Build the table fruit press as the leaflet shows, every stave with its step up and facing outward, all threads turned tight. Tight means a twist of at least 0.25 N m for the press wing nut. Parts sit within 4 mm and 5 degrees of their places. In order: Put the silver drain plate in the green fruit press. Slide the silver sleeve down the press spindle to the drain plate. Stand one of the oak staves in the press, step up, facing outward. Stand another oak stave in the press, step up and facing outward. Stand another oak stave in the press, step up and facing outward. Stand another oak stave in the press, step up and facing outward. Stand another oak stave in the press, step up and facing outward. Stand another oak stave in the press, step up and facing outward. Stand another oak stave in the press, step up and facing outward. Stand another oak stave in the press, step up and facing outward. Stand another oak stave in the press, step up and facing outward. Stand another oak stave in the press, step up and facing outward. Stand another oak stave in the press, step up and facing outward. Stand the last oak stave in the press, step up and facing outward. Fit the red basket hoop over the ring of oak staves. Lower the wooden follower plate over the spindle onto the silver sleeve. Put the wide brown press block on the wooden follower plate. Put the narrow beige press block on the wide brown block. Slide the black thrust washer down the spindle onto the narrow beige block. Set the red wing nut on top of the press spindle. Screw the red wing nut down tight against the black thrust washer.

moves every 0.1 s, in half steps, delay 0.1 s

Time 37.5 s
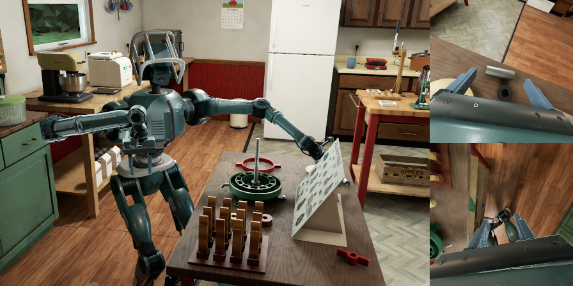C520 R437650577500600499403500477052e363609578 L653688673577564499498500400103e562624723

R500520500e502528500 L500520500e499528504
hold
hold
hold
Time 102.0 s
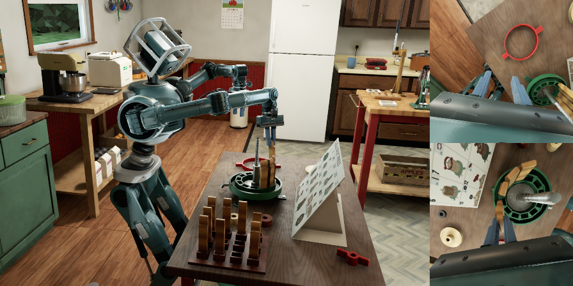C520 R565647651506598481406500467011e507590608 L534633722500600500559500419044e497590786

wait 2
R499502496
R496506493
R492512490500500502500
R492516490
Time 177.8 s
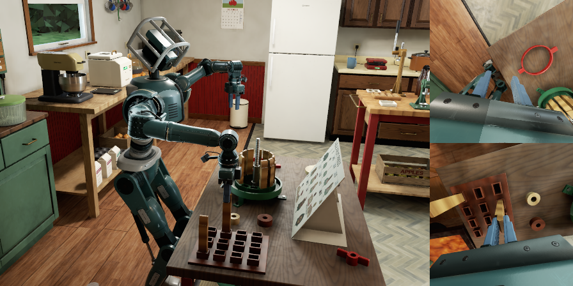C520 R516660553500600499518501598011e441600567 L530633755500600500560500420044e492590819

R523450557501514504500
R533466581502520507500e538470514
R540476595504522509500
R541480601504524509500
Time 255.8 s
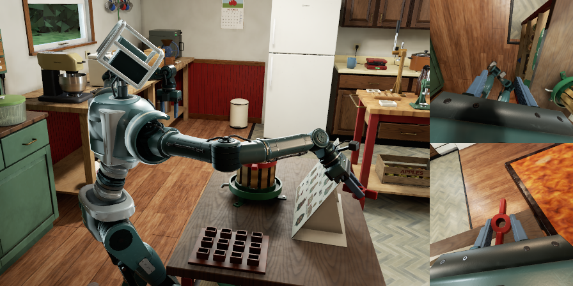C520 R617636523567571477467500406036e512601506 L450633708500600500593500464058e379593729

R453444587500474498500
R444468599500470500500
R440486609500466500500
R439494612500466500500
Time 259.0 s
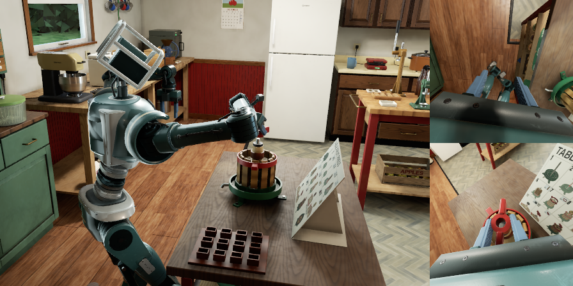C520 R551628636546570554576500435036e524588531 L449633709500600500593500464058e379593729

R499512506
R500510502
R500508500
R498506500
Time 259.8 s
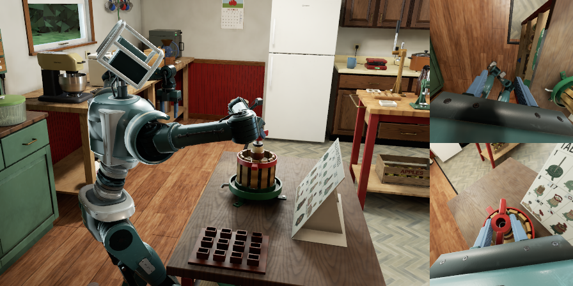C520 R551632638547570554575500434036e525590533 L449633708500600500593500464058e379593729

R500504498500534500500
R502502499500544500500
R503504497500552500500
R503504497500554500500e504478573
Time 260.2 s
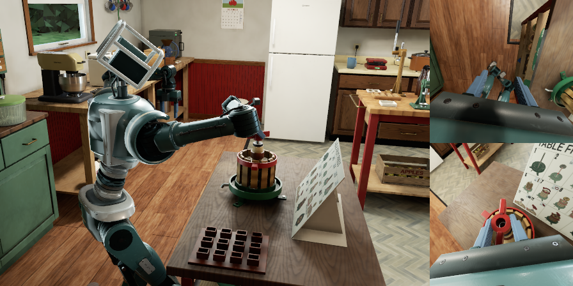C520 R551632637560570540555500417036e526586541 L449633708500600500593500464058e379593729

R501504496500554502500
R501502496501556502500
R501502496501556502500
R501502496502556500500
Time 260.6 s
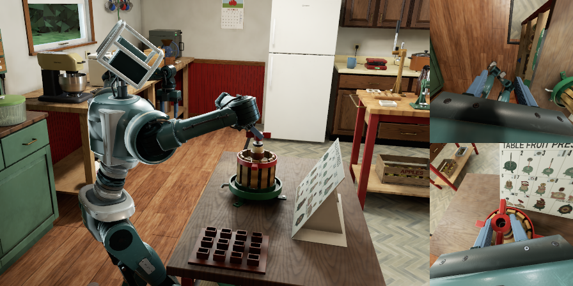C520 R551632637571570513517500402036e527582556 L449633709500600500593500464058e379593729

R500502498502552500500
R500496498502532500500
R502492500
hold
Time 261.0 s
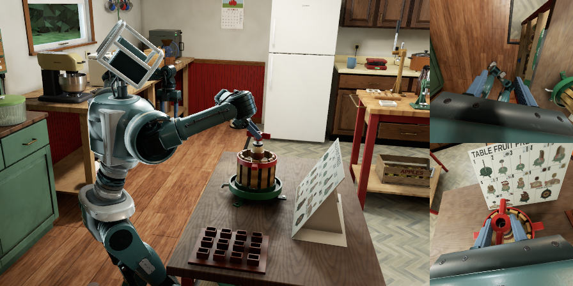C520 R551632636571570488483500401036e526582569 L449633709500600500593500464058e379593729

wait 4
R500498500500500500500
hold
hold
hold
R500500500500500500511
hold
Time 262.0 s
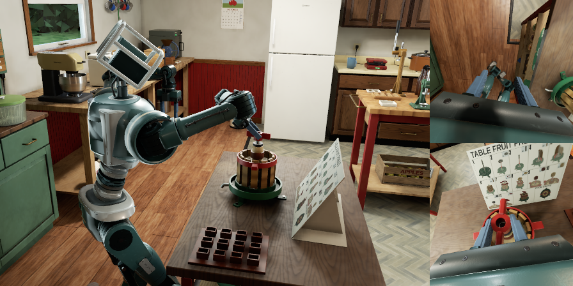C520 R551632636570570487482500402036e526582569 L449633709500600500593500464058e379593729

hold
hold
R500500500501500502540
R500498500504502509540
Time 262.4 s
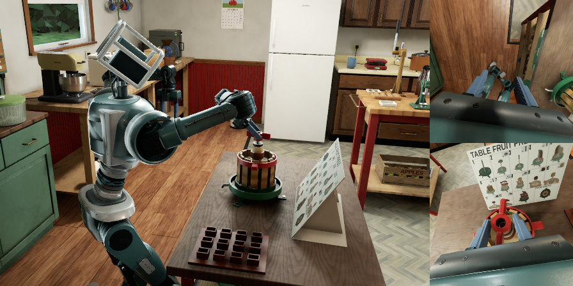C520 R551632636570570487482500402051e526582569 L449633709500600500593500464058e379593729

R500498500506504518540
R500502500509508529540
R498508500512512536536
R498510501514514541500
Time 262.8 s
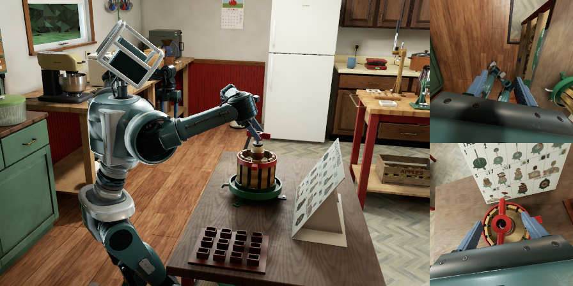C520 R551632636557581488477502403087e526583567 L449633709500600500593500464058e379593729

R496508501515514545500
R496506501514514545500
R496506501514512545500
R496506501514512543500
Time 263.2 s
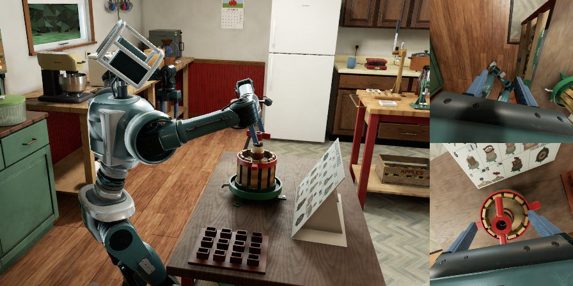C520 R550634636526596493466502406110e528587565 L449633708500600500593500464058e379593729

R496504499510512533500
R498502500506506516500
hold
R500500502500500500500
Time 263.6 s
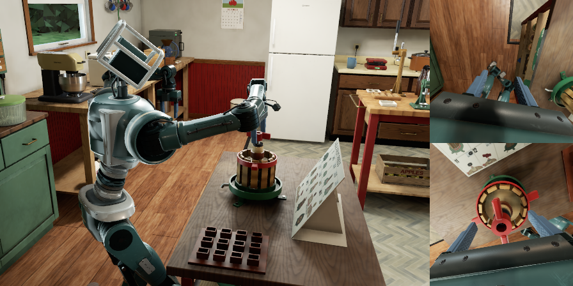C520 R549634636506600499460501408110e529590564 L449633709500600500593500464058e379593729

hold
R500500500
R500500500500500502500
R500500500502502509500
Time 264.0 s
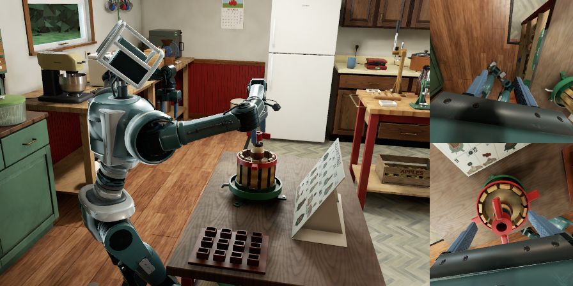C520 R549634636505600498460501409110e529590564 L449633709500600500593500464058e379593729

R506502493503502511500
R522502470
R528500445501496502500
R520500420500494500500
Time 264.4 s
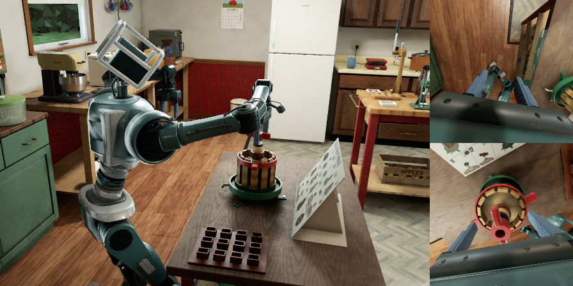C520 R552635632500600500459500409110e530592562 L449633709500600500593500464058e379593729

R502502412500492500500
R475500419500492500500
R452500438500492500500
R432502466500492500500
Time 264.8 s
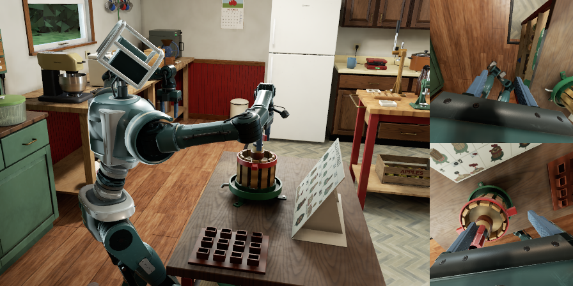C520 R550635615500600500464500407110e529594545 L449633709500600500593500464058e379593729

R426502500500490502500e495492486
R433502535498490501500
R454500561498492500500
R485502577500492500500
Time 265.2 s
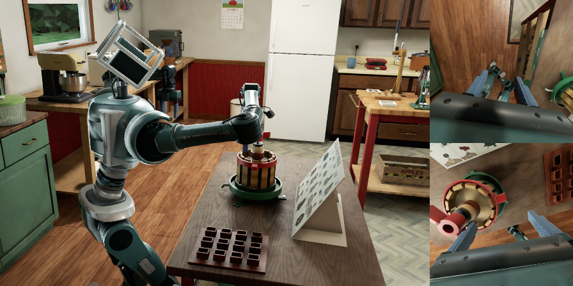C520 R536635617500600500471500404110e528593541 L449633708500600500593500464058e379593729

R520502575500492502500
R552502563500490500500
R576500536500490498500
R584500501500492498500
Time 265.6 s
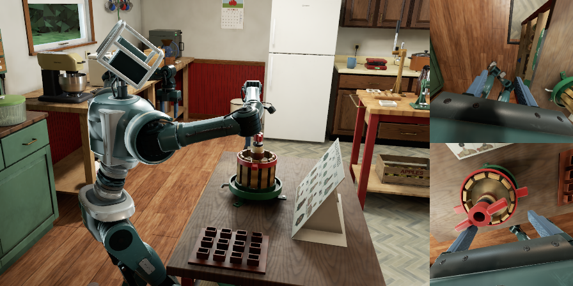C520 R542635631500600500477499403110e530592556 L449633709500600500593500464058e379593729

R578502468500492500500
R559502438500492500500
R530502423500492498500
R493502422500492498500
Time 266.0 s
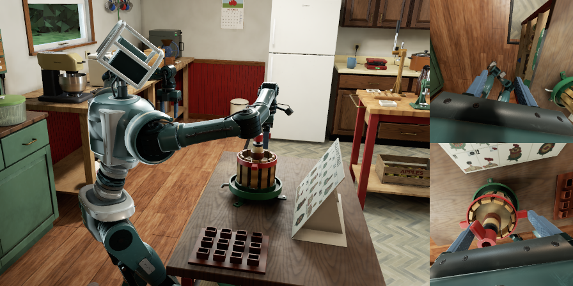C520 R556636623499600500484499401110e530593555 L449633709500600500593500464058e379593729

R461502434500492500500e488498423
R436500461500492500500e489498444
R426500492500492502500e494500474
R429502528500492502500e501496511
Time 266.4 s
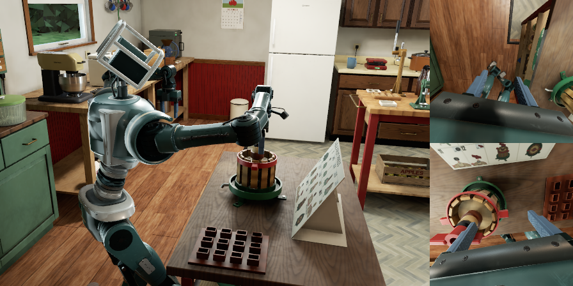C520 R547636611500600500490500400110e528594540 L449633708500600500593500464058e379593729

R447502557500492500500
R477500575500492500500
R512500577500492500500
R545500567500490500500
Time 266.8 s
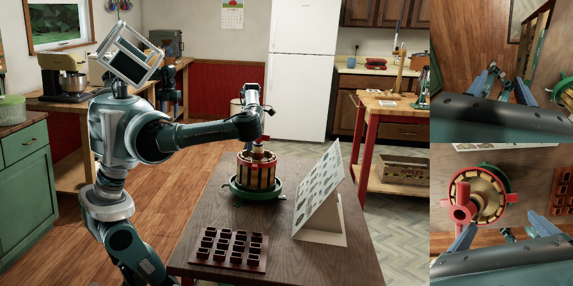C520 R539636624500600500496500400109e529593547 L449633708500600500593500464058e379593729

R569502544500490500500
R583502513500492500500
R582502477500492498500
R565502446500492498500
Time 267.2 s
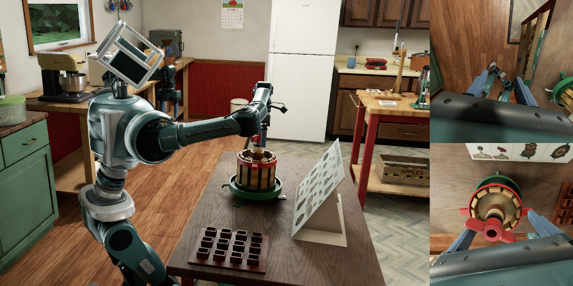C520 R553636631499600500503500400110e530593560 L449633709500600500593500464058e379593729

R537502427500492500500
R501502422500492500500
R470502431500492500500
R442502452500492500500e489498435
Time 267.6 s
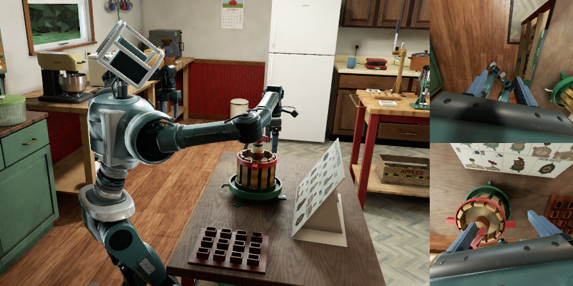C520 R558637616500600500510500400110e530595549 L449633709500600500593500464058e379593729

R428502484500492500500
R425500520500492500500
R440500549500492502500
R467502572500490502500
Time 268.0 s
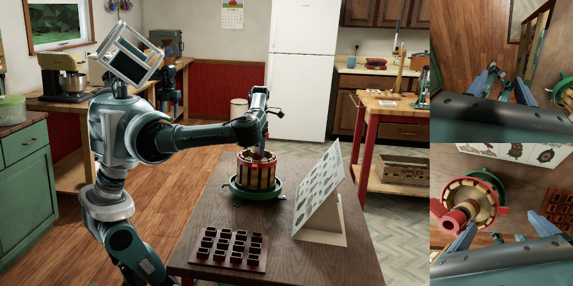C520 R544637614501600500515500401110e529595540 L449633708500600500593500464058e379593729

R500502581500490500500
R537500573500492500500
R565500553500492500500
R581502520500492498500
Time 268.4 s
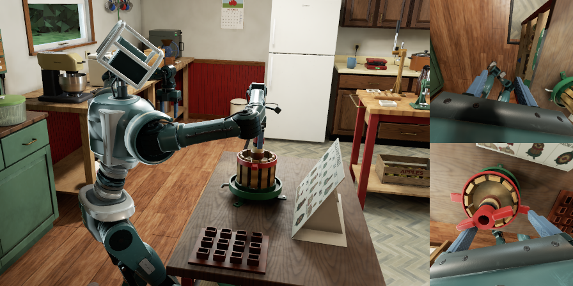C520 R547637630499600500522500402110e530594556 L449633709500600500593500464058e379593729

R582502488500492498500
R571502454500492498500
R546502433500492500500
R511502422500492500500
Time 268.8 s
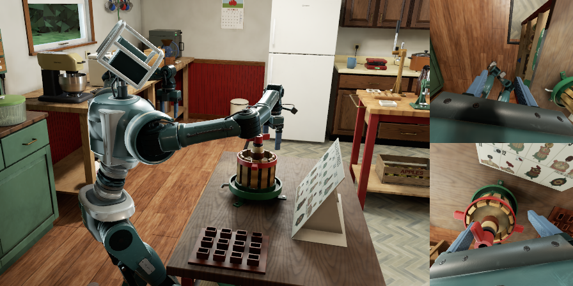C520 R562638626500600500529500404110e530595560 L449633709500600500593500464058e379593729

R477502426500492500500e494498418
R448500446500492500500
R430500476500492500500
R425502512500492500500
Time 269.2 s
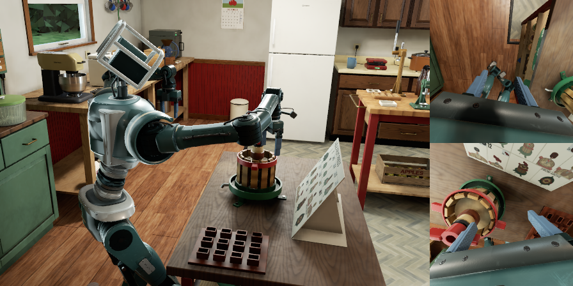C520 R556638612500600500534500406110e529595544 L449633708500600500593500464058e379593729

R435502544500492502500
R460500568500490502500
R490500580500490500500
R526500579500492500500
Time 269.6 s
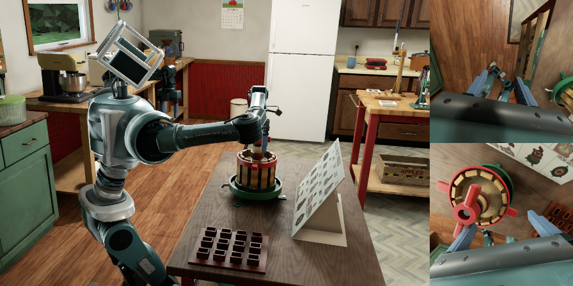C520 R545638622500600500540500409109e530595547 L449633708500600500593500464058e379593729

R550502562500492500500
R557502537500494500500
R546502514500496498500
R524500502
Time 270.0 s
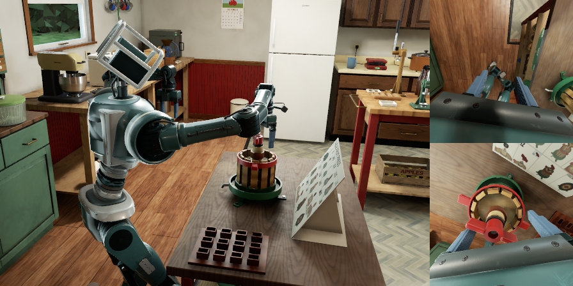C520 R555639634499600500545500411110e530595563 L449633709500600500593500464058e379593729

hold
hold
R485500509500500500460
R471500515500500500460
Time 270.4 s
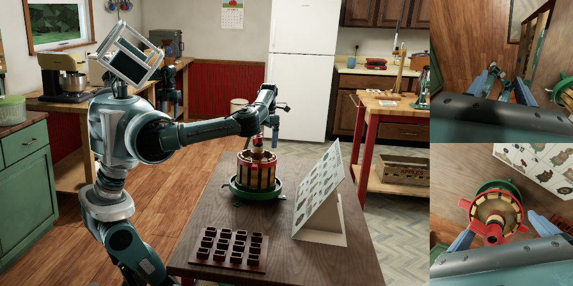C520 R556639634500600500545500411110e530595564 L449633709500600500593500464058e379593729

R466500514500500500460
R467500506500500500460
R481500501500500500460
R494498500500500500468
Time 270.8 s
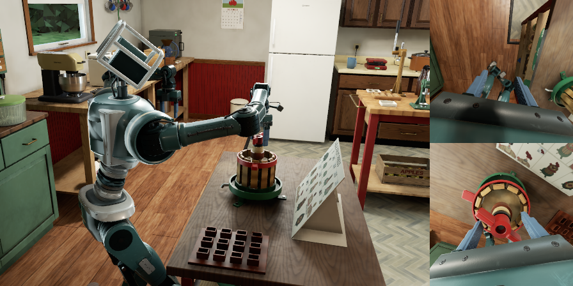C520 R549639636500600500546500411078e530595564 L449633709500600500593500464058e379593729

hold
R500500500500500500460
R500500500500500500460
R500500500500500500460
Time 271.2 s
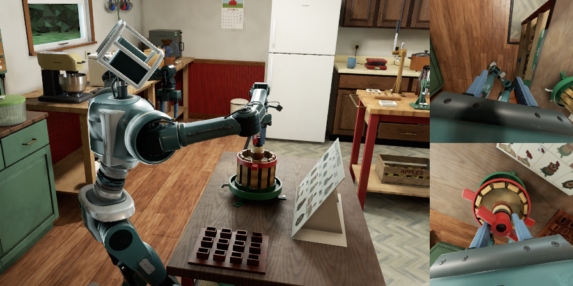C520 R549638636500600500546500411042e530595564 L449633709500600500593500464058e379593729

R500500500500500500462
R500500500500502500500
R500500500500516500500
R500500500500532500500e498490500
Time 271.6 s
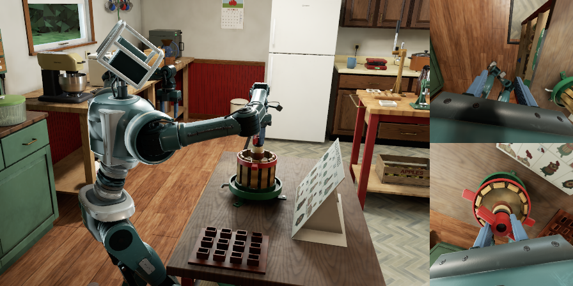C520 R549638636500600500544500410037e530595564 L449633709500600500593500464058e379593729

R500500500502544500500
R500500500502550500500
R500500500502550500500
R500500500502546500500
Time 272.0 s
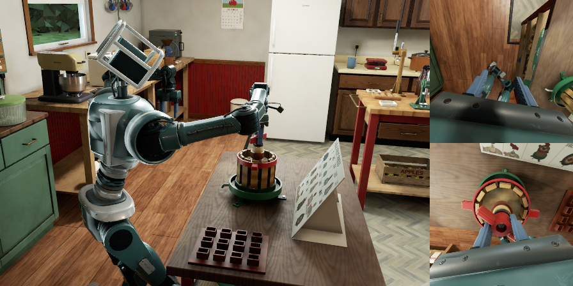C520 R549639636500600499512499401037e530593564 L449633709500600500593500464058e379593729

R500500500502538500500
R500500500502530500500
R500500502502524500500
R500500502502522500500
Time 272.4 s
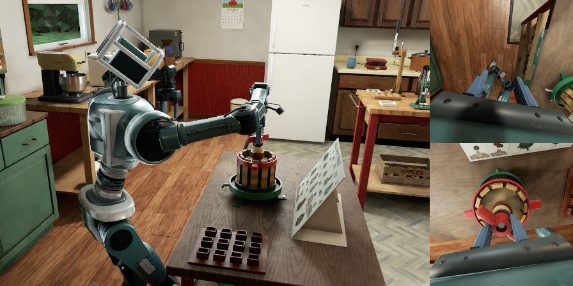C520 R549639636500600499485499401037e530593564 L449633709500600500593500464058e379593729

R500500502504520501500
R500500502504518501500
R500500502502518500500
R500500502502520500500
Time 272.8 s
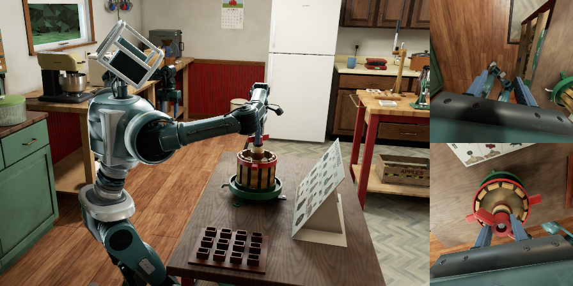C520 R549639636500600499472499404037e530593564 L449633708500600500593500464058e379593729

R500500502502522500500
R502500500502522500500
R502500500502516500500
R500500500500500500500
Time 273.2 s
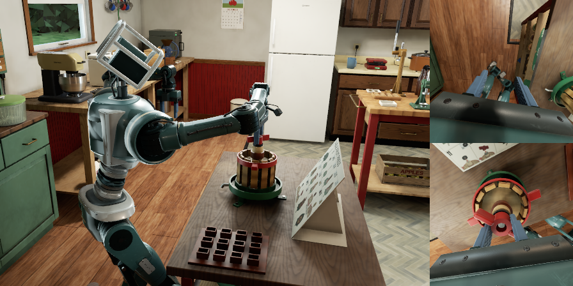C520 R549639636500600499461499408037e530593564 L449633708500600500593500464058e379593729

hold
hold
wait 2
R502500500500502500519
hold
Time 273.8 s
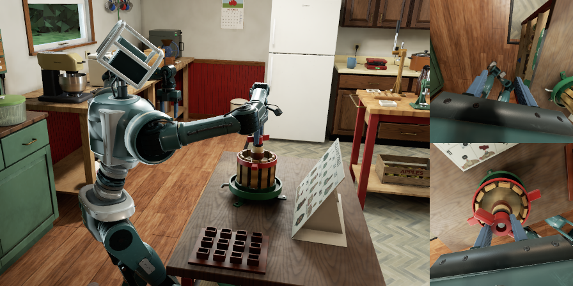C520 R549639636500600499462499408036e530593564 L449633709500600500593500464058e379593729

R500500500
hold
hold
R500494500
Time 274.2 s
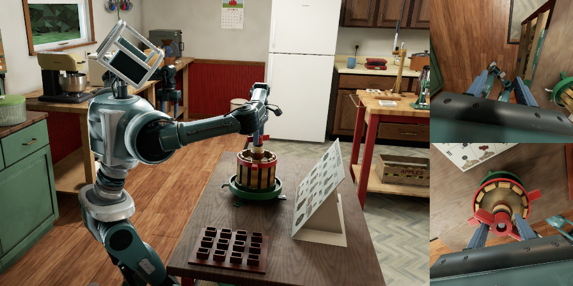C520 R549639636500600499461499408055e530593564 L449633709500600500593500464058e379593729

R500484500
R497468497
R493452494
R479454476
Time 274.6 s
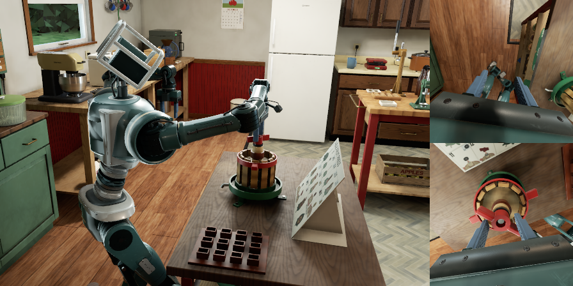C520 R548634636500600499461499408055e529591564 L449633709500600500593500464058e379593729

R460466455
R443480432
R430490418
R425496413500500502500
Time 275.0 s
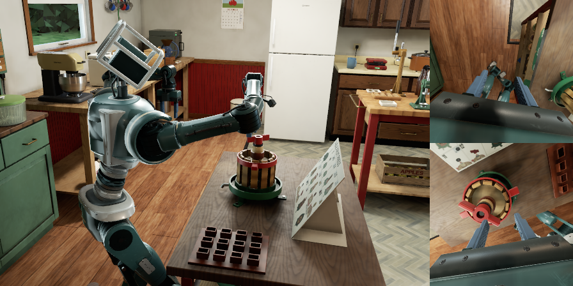C520 R539627624500600499461499408055e529588554 L449633709500600500593500464058e379593729

R425498413e485502412
R439500429
R458500452
R477500476
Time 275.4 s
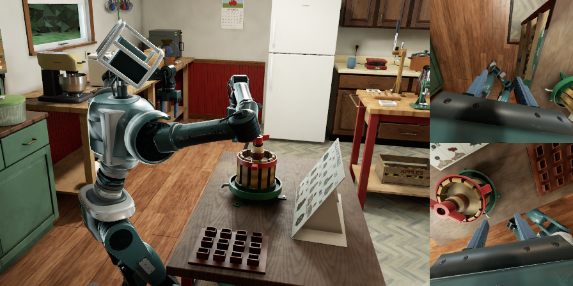C520 R525626608501600499461499408055e526589536 L449633708500600500593500464058e379593729

R490500491
hold
hold
hold
